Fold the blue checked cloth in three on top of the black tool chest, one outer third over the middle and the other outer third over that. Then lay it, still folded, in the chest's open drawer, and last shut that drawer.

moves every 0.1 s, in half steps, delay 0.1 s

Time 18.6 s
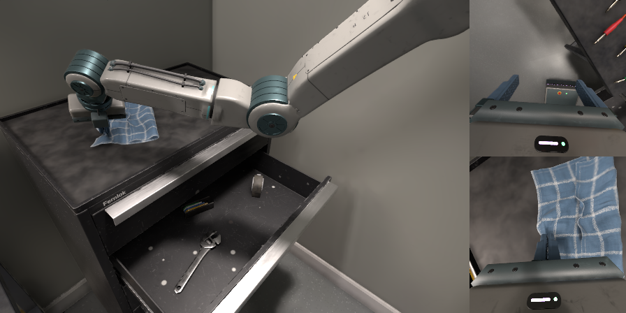C538 R418599403472586543592510538002e523562373 L429596214500600500493500600110e519555220

R496474504481500546500
R492476500481500546500
R490480498481500546500
R490484498481500546500
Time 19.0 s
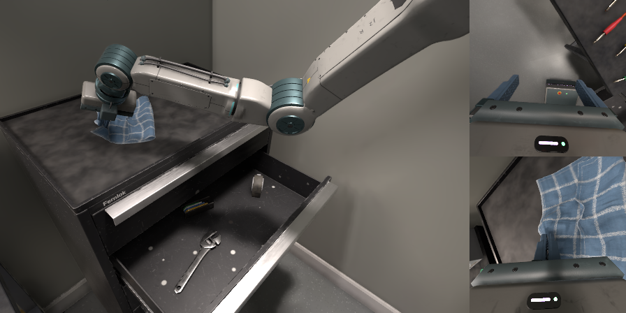C538 R417595404450580533585538536002e534566381 L430595214500600500493500600110e519555220

R493484499481500546500
R514486509483500539500
R548490526488500528500
R580494542493500515500
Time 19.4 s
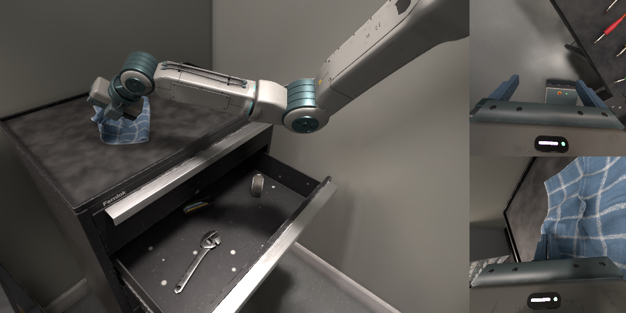C538 R416593404431568525572562530002e544568388 L430596214500600500493500600110e519555220

R597496550497498508500
R599502549
R592510542500500500500
R575516522500500497500
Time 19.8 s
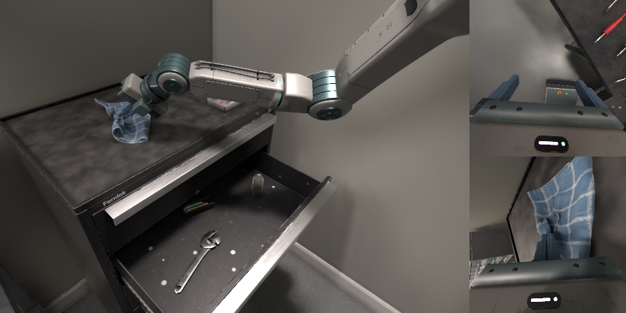C538 R428592411426563523567568528002e561566402 L430596214500600500493500600110e519555220

R554514498501500496500
R533508485
R516502485
hold
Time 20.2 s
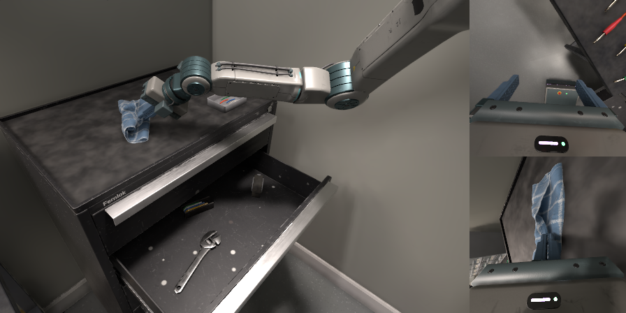C538 R440595414427564523568567529002e571564408 L430596214500600500493500600110e519555220

hold
hold
R503496500500500500530
R503496497
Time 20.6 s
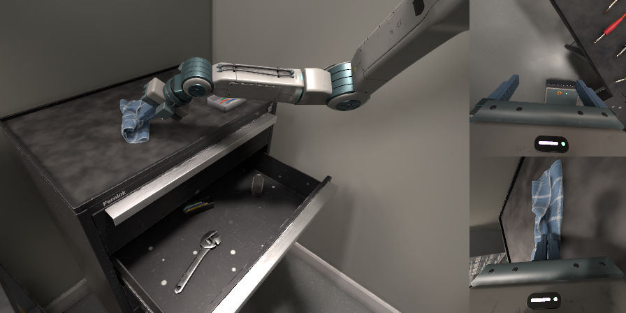C538 R440595413427564523568567529002e571564408 L430596214500600500493500600110e519555220

R503496497
hold
hold
hold
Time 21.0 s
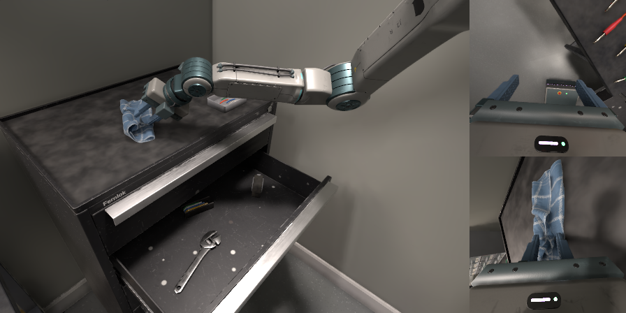C538 R441595413427564523568567529032e571564408 L430596214500600500493500600110e519555220

hold
hold
R504494499
R510484499
R517472500501500499500
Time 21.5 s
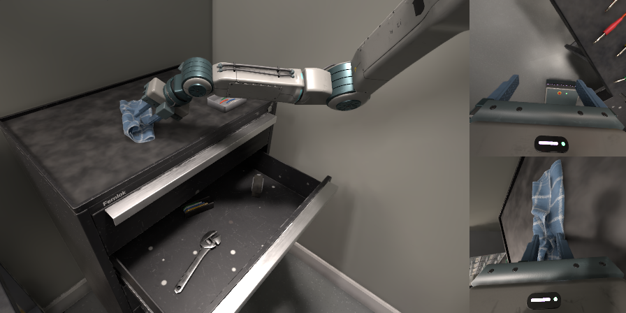C538 R441595413427564523568567529032e571564408 L430596214500600500493500600110e519555220

R518464502503498486500
R516462502505496473500
R510464499506494463500
R507466496506494458500
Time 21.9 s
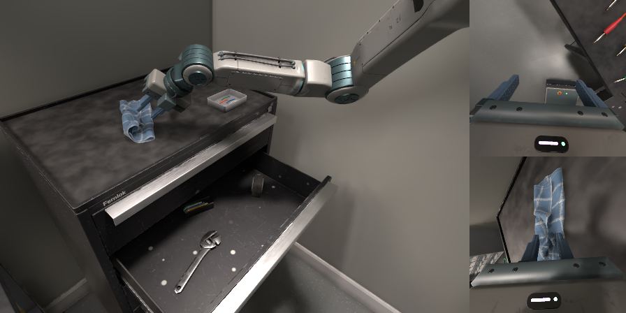C538 R443590413433570524574560531032e571561411 L430595214500600500493500600110e519555220

R503468492506494455500
R502470487506494455500
R497474480503494455500
R496478473502494456500
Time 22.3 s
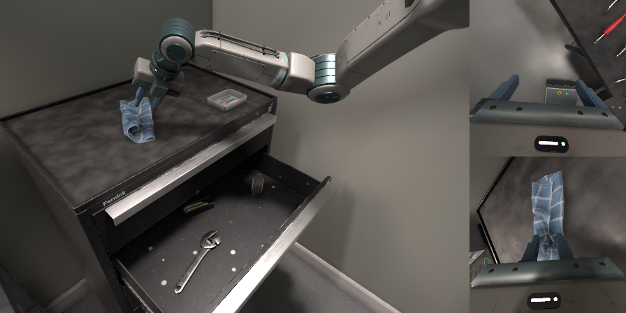C538 R443586412452584524585538535032e559560409 L429596214500600500493500600110e519555220

R490478467499496456500
R488482465499496456500
R485482462498498455500
R485484462499496456500
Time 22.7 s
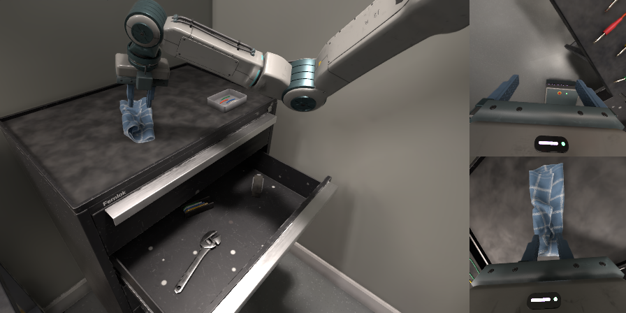C538 R441583408475594523591516538032e543561399 L430596214500600500493500600110e519555220

R490486470500498469500
hold
hold
R506494500500500500500
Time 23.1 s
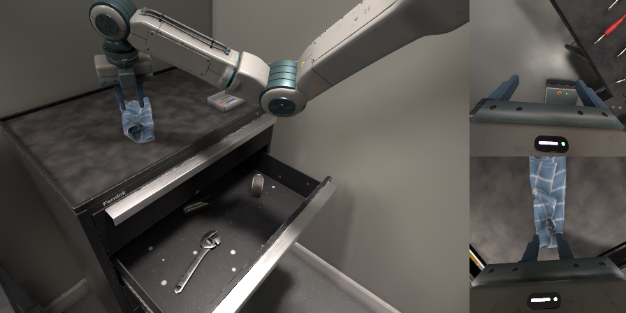C538 R439581403491597522592500539032e530559389 L429596214500600500493500600110e519555221

R504496501
hold
R504500499497508500482
R507504499494522500500
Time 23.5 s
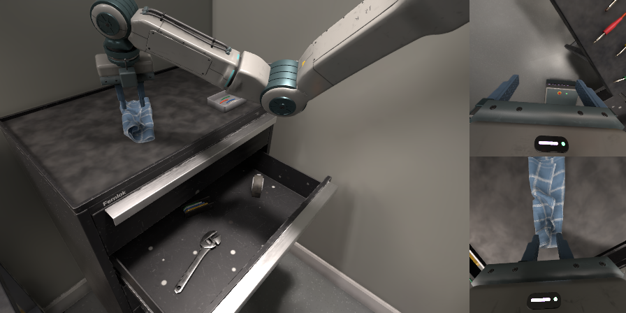C538 R440581403491597522592500539032e530559389 L430595214500600500493500600110e519555220

R513508499492536500500
R517512500490542501500
R517512500490544501500
R517512500490546501500
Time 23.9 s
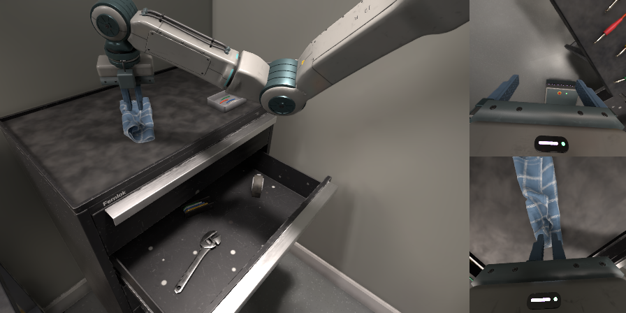C538 R441583403495598519598501520014e530559390 L430596214500600500493500600110e519555220

R516512499489546500500
R516512499489546500500
R516512499489544500500
R516512499489544500500
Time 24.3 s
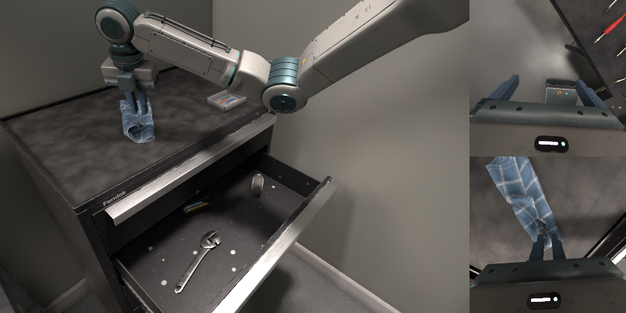C538 R444586404499599513600502493014e531558392 L430596214500600500493500600110e519555220

R517512500487544501500
R516512499489546503500
R514516500489544503500
R513524499490542501500
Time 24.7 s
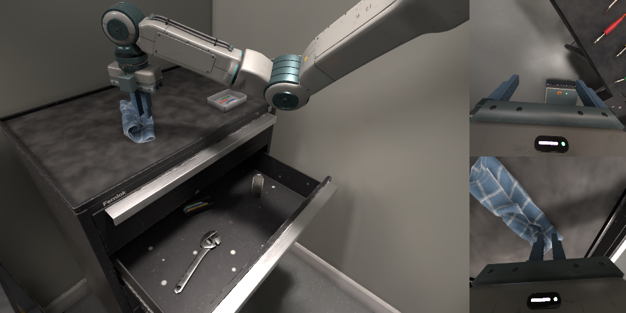C538 R446588404501600507594501467014e532558394 L430596214500600500493500600110e519555220

R506532500490534501500
R496540501491528503500
R486536503494518503500
R477528505
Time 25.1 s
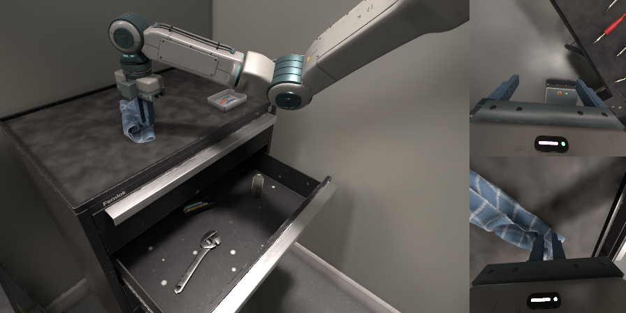C538 R446593404501600501587500450014e534558396 L430596214500600500493500600110e519555220

R479518504
R486516503
R496516499
hold
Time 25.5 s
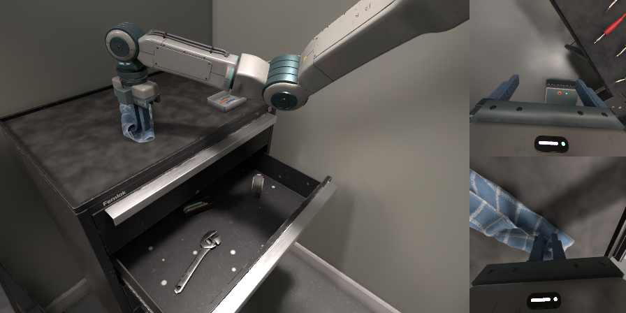C538 R443599405501600500585500447014e532558394 L429596214500600500493500600110e519555220

hold
hold
hold
R501496499490500487500
R501496499485498476500
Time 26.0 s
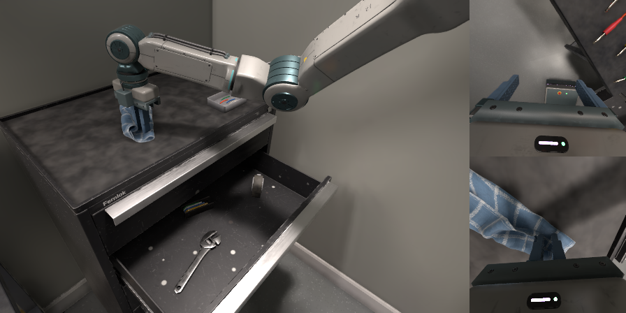C538 R443600405500600500585500447014e532558393 L430596214500600500493500600110e519555220

R506494500485486473500
R511496500490472482500
R518498502496458490500
R521498502499454496500
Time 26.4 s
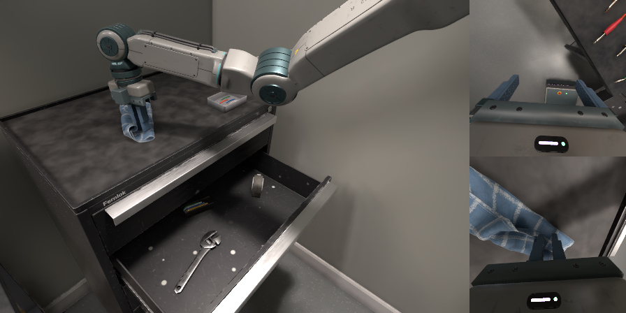C538 R443600405513599493587485453014e525554392 L429596214500600500493500600110e519555220

R523498503499450499500
R520498503499450499500
R517498503500450500500
R516500504501452499500
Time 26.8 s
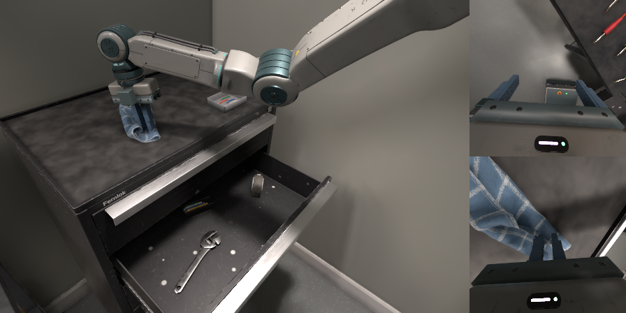C538 R446599406517599496596483479014e526555392 L430596214500600500493500600110e519555220

R516500504500452500500
R517498503500450500500
R517498503500450500500
R516498504500454500500
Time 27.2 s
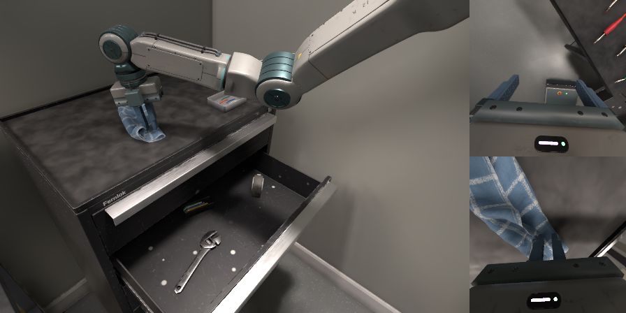C538 R448599407517599501598483507014e528556392 L430596214500600500493500600110e519555220

R511498503500468500500
R507498501500482500500
hold
hold
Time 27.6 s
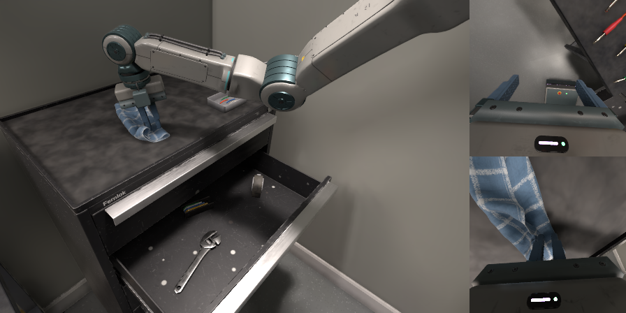C538 R450599407516599505594483528014e530557392 L430596214500600500493500600110e519555220

hold
R506488500497498514510
R508476503493494527500
R511466503491490537500
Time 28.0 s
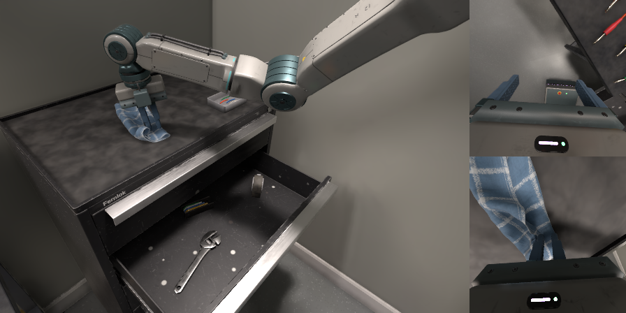C538 R450599408513599504595486529014e531558393 L429596214500600500493500600110e519555220

R513462499488488539500
R510470493485486539500
R507478490484484538500
R502486487483484537500
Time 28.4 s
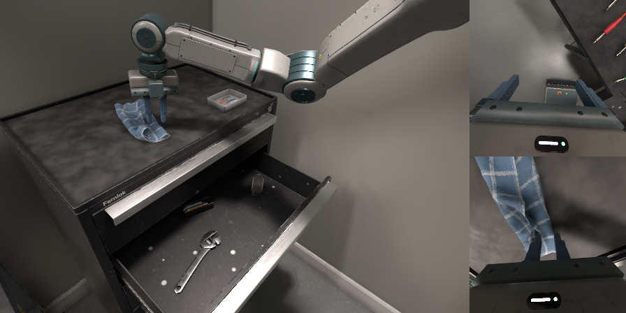C538 R451594408490599498593510536024e544558404 L430595214500600500493500600110e519555220

R500490486483484537500
R502492484481484538500
R503490483481484538500
R503490483480482537500
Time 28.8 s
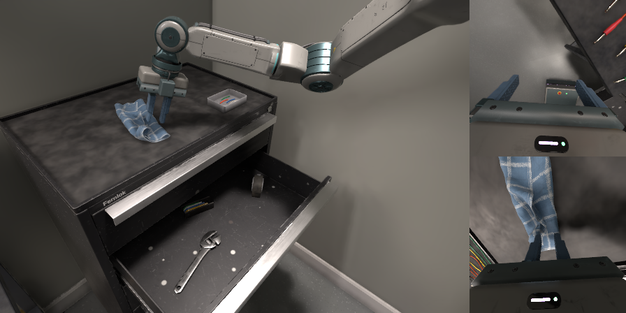C538 R451593406470594486584533543024e556555413 L429596214500600500493500600110e519555220

R503490483481482535500
R500492483483482537500
R500492483483484537500
R500490483481484538500
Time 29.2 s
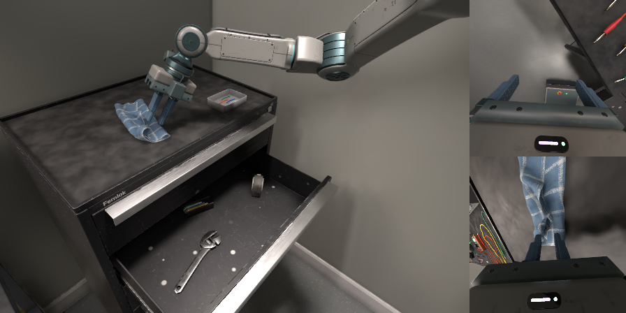C538 R451592403453584472570554546024e566551421 L430596214500600500493500600110e519555220

R502490484481486535500
R503492489488490525500
R503494494
R503496497499498504500
